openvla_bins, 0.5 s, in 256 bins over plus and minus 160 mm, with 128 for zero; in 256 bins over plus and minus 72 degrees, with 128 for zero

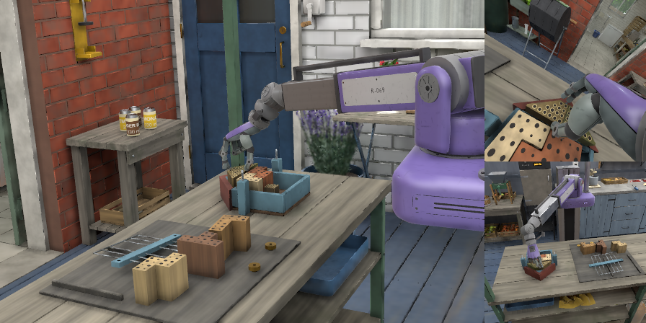R -19 11 2016, -4 100 8, -90 -7 44, 51, tips 15 12 122, 23 79 123, 6 79 123, -7 29 65, -17 31 57. Base. Camera 674, -5 -96 -28

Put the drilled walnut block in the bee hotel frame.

127 120 126 128 128 128 168 128 127 128 128 130 128 128 131 128 127 130 135 127 129 137 128 128 128
